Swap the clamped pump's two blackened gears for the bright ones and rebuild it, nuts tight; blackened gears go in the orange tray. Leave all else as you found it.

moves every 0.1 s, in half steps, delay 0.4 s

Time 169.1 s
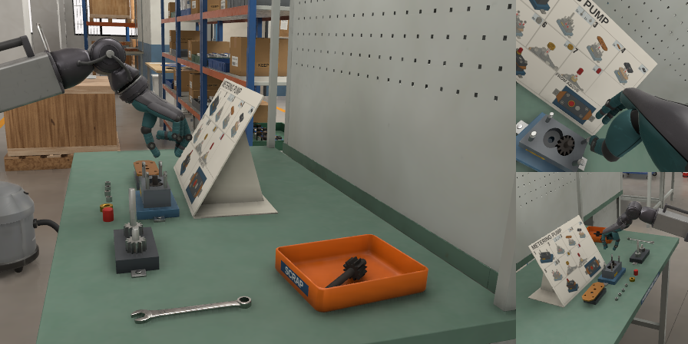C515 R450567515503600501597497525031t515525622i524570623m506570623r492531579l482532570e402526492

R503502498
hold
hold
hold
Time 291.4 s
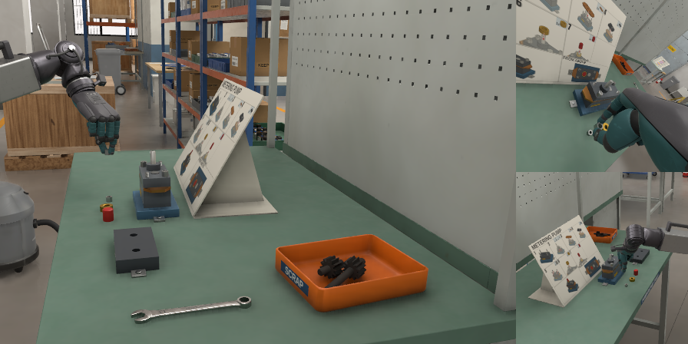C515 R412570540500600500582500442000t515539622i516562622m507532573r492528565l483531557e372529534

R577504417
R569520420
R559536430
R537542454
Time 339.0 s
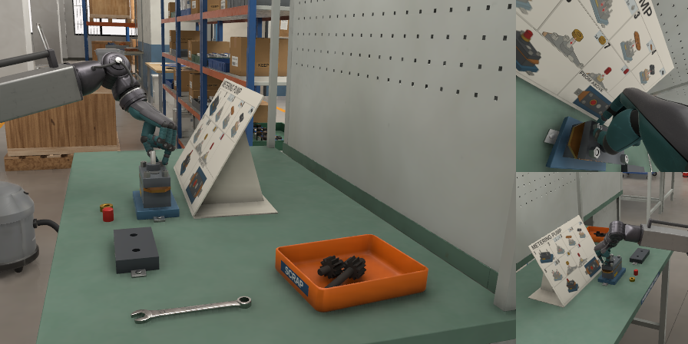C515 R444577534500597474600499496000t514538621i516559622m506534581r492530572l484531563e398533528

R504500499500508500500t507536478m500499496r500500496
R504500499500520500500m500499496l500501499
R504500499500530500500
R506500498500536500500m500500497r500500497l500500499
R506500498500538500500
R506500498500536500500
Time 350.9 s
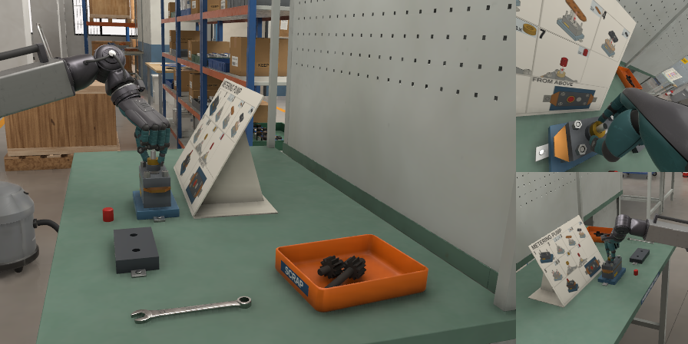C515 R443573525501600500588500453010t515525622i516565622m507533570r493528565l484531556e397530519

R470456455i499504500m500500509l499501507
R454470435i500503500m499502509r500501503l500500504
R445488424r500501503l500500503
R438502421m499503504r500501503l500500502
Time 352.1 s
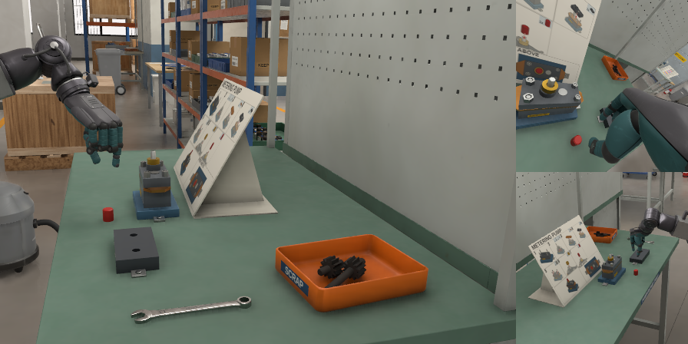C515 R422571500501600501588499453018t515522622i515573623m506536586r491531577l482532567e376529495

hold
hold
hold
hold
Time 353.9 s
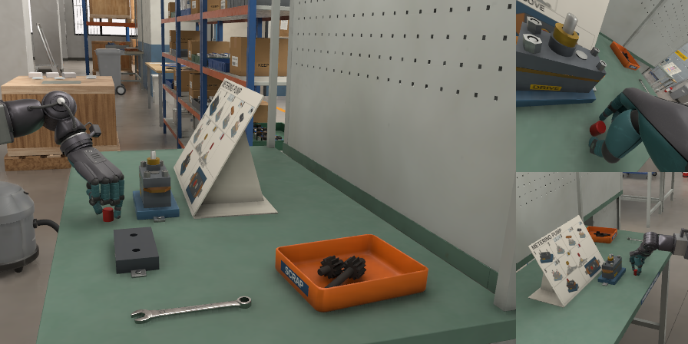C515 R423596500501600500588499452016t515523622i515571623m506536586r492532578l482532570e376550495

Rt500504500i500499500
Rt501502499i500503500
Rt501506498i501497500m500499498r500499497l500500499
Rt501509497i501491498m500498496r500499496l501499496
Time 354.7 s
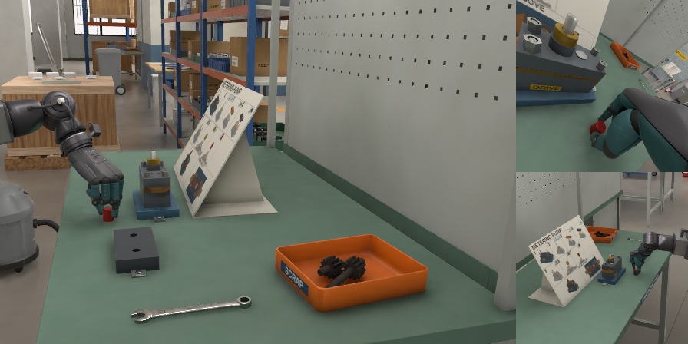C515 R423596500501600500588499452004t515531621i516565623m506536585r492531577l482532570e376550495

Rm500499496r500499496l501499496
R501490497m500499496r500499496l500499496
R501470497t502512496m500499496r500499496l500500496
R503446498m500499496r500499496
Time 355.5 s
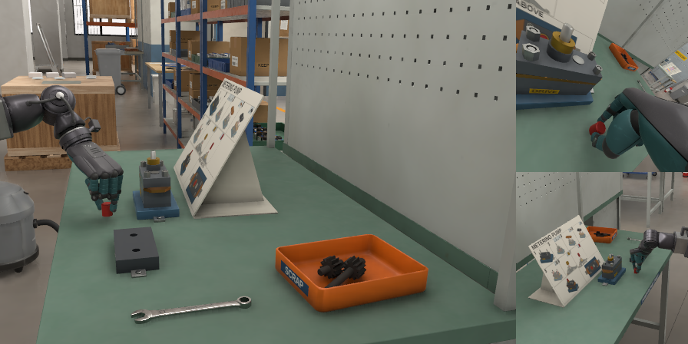C515 R423592500501600500588499452002t515531622i516562622m507532576r492529568l483531559e376547495

R527410526
R543432546m500501498r500501498
R558462565
R565488577
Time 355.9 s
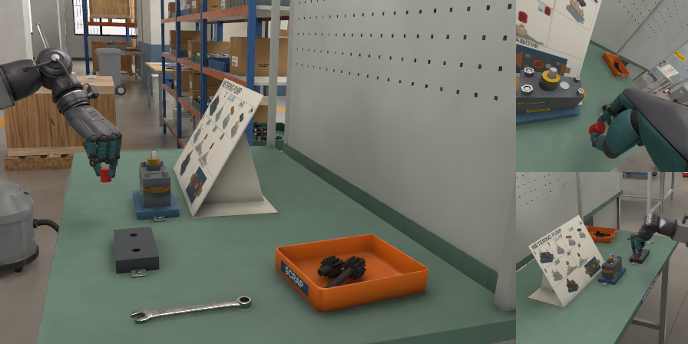C515 R423572500501600500588499452001t515531622i516562622m507532572r492528565l483531557e377532495

R565498579
R553504568
R538510549
R521512527
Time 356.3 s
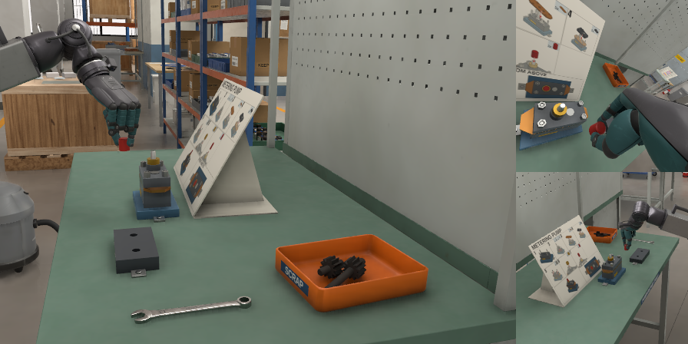C515 R430560509501600500588500452002t515531622i516562622m507532570r493529565l484531556e386519505

R508508509
hold
hold
hold
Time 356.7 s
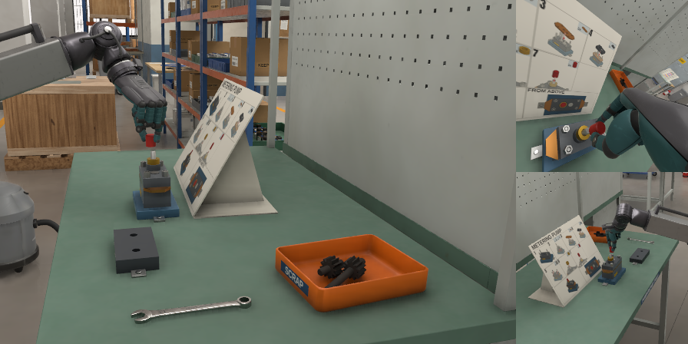C515 R442561525500600500588500452002t515531622i516562622m507533570r493529565l484531556e397519518

hold
R501502497501498502500
R501506497
R502508496
R502510496t503513496i501491498r499500498
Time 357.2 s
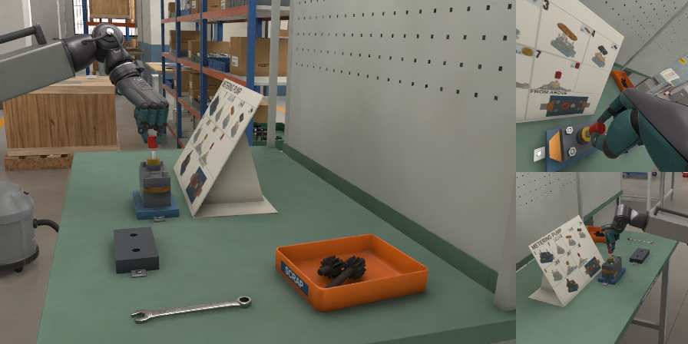C515 R442562525501600500588499452002t515531622i516562622m507533570r493529565l484531556e397520520

R501510497
R502510499
hold
hold
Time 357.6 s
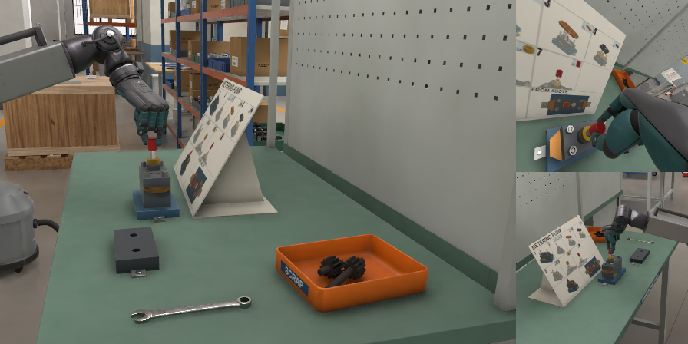C515 R442563525500600501588500453002t515531622i516562622m507533570r493529565l484531556e398521519

hold
R501508497
R501516497
R502518499
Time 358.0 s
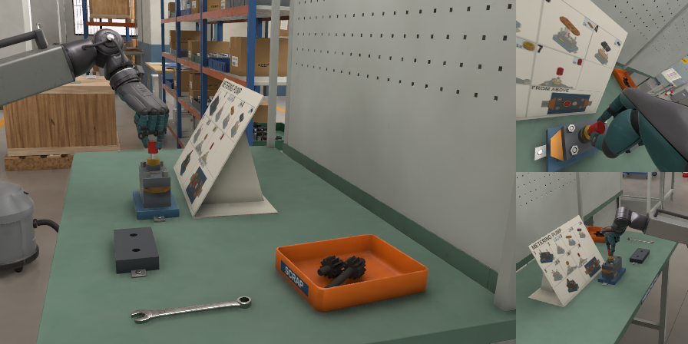C515 R442565525500600501588500453002t516531622i516562622m507533570r492529564l483531556e397522519

R503512498
R501506497
R501502497
hold
Rt500512496l500500501
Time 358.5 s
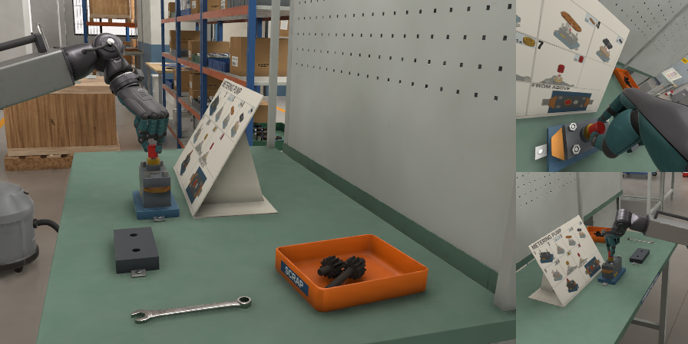C515 R442568525500600501588500453002t516531622i516562622m507533570r492529564l483531556e397525519

Rt500509497i500493498r500500499
Rt500503499i500498499l500500501
R502498499t501500500i500501500r501500500l501500500
Rt500499500r499500500
Ri500501500r499500500
Rt500499500i500501500
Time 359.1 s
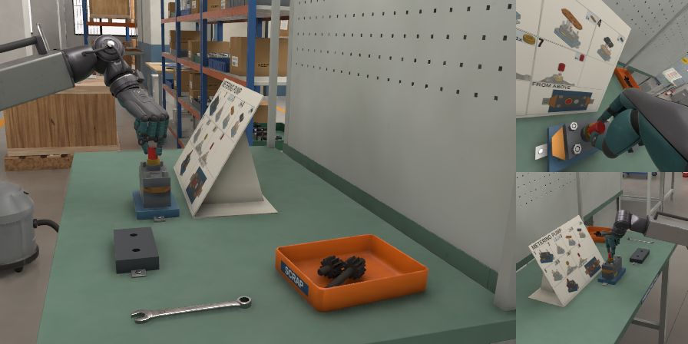C515 R442569525500600501588500453002t516531622i516562622m507533570r492529564l483531556e397525519

Rt500497500i500503501
Rt500493500i500508501m500500504r500500503l500500504
Rt499491500i499510501m500501507r500501507l500500508
Rt499490500i499511500m500502512r500501505l500500507
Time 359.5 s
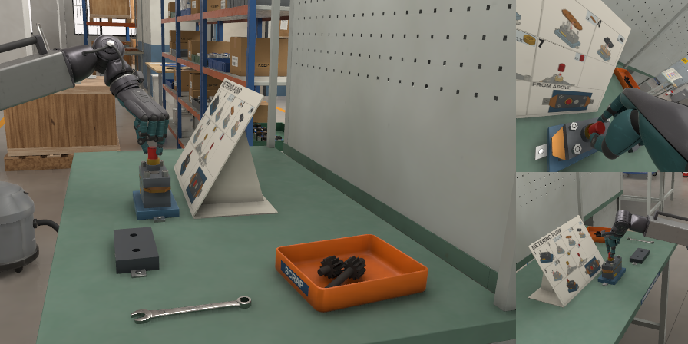C515 R442568525500600501588500453005t516529622i516564622m507533570r492529565l483531556e397525519

R502496496t499489500i499511500m500502508r500501503l500501509
R502480496t500489500i500511500m500501504r500501503
R499462498m500501503r500501503l500501505
R488448496t500496500m499501503r499501503l500502505
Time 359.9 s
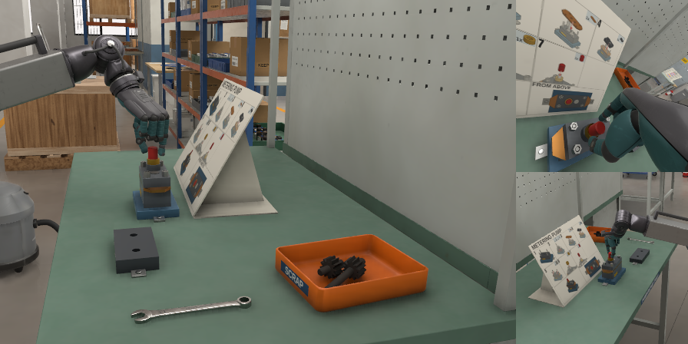C515 R442568525500600501588500453014t516523622i516570623m507533573r492529568l483530559e397525519

R476438492i500502500r499501503l500501502
R469432489m500501503l500501502
R466428489m500501503r500500501l500501502
R472438490
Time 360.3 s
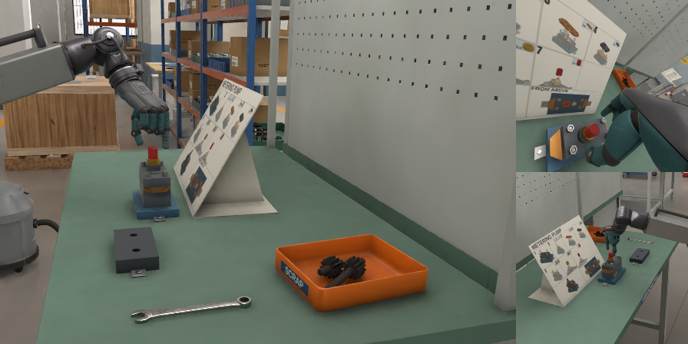C515 R442563525500600501588500453034t515510622i515584623m507535582r492530575l482531567e397522519

R478452493500500500500
R489474495
Rm500500501
hold
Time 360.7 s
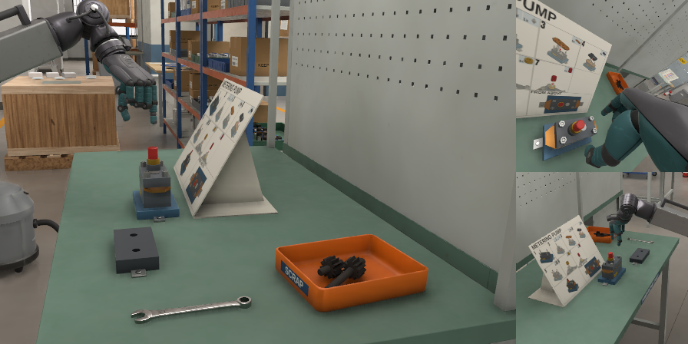C515 R435548523500600501588500453036t515509622i515585623m506536585r491531578l482532570e392510517

hold
hold
hold
hold
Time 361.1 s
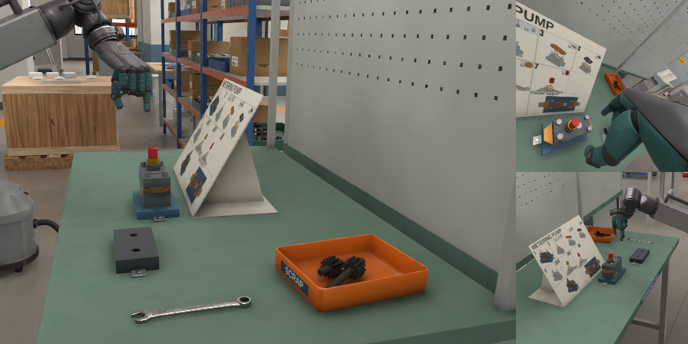C515 R433543523501600501588500453037t515509622i515585623m506536586r491531578l481533570e389504517

hold
hold
hold
hold
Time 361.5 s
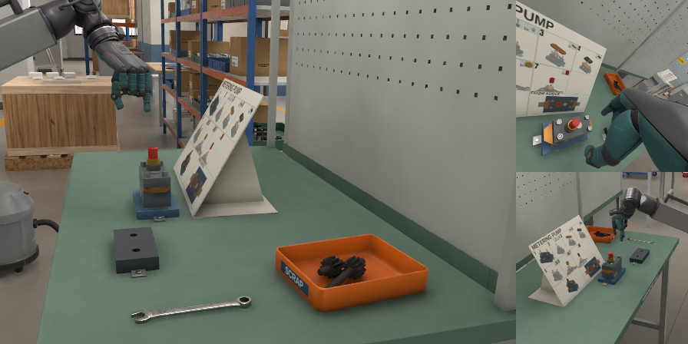C515 R433544523500600501588500453036t515509622i515585623m506536587r491531578l481533570e389504517

hold
hold
hold
hold
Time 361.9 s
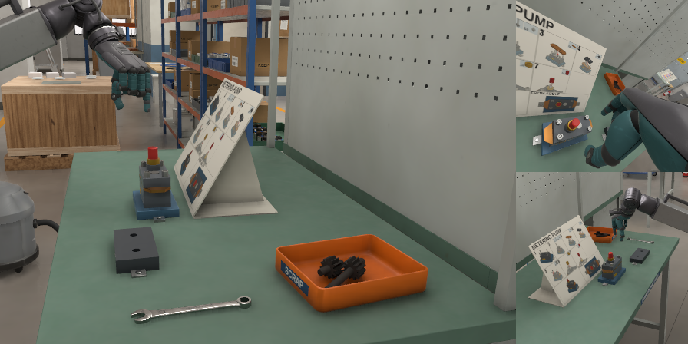C515 R433544523500600501588500453036t515509622i515585623m506536587r491531578l481533570e389504517

done
